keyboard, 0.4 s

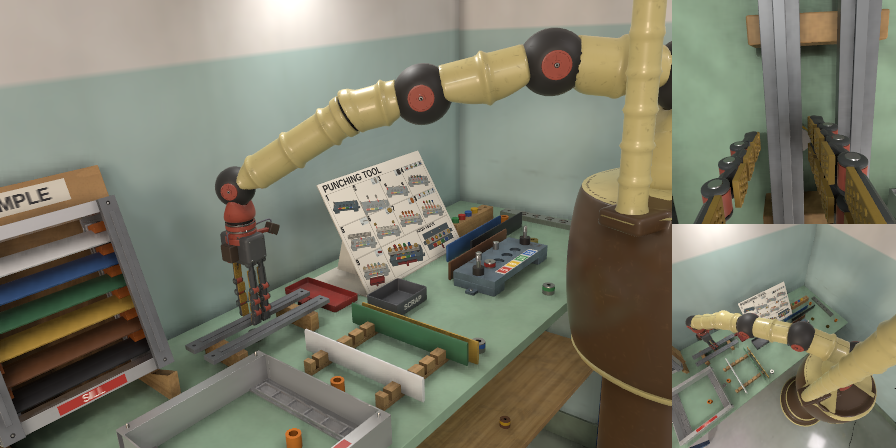R -224 597 1189, 1 100 -1, 73 -1 -68, 44. Base. Camera 1483, -2 33 94, 100 7 0

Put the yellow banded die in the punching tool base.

> f2 x40
